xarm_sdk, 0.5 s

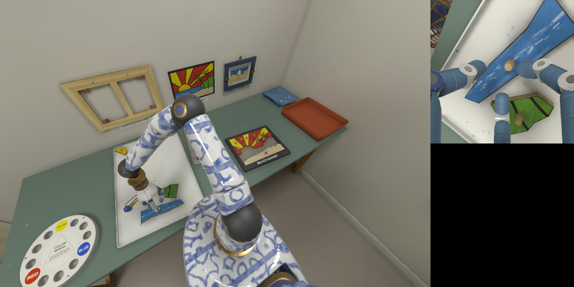R 331 249 76, -29 -3 -96, 95 7 -29, 39, tips 0 -28 147, 24 14 146, -24 14 146. Base. Head -29 51. Camera 7 114 801, 55 -31 -78, -48 -87 0
arm.set_servo_cartesian([330.7, 249.2, 75.7, -163.1, 0.3, 94.3])
arm.set_gripper_position(235)
arm.move_thumb(0.0, -27.9, 146.6)
arm.move_index(23.5, 13.5, 146.2)
arm.move_middle(-24.1, 14.1, 146.3)
base.move(0.0, 0.0, 0.0)
head.move(-29.0, 50.9)

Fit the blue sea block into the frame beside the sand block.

arm.set_servo_cartesian([330.2, 250.5, 59.6, -162.9, 0.2, 94.8])
arm.set_gripper_position(238)
arm.move_thumb(0.0, -27.4, 146.5)
arm.move_index(23.7, 13.5, 146.1)
arm.move_middle(-24.7, 13.7, 146.3)
base.move(0.1, -0.1, 0.0)
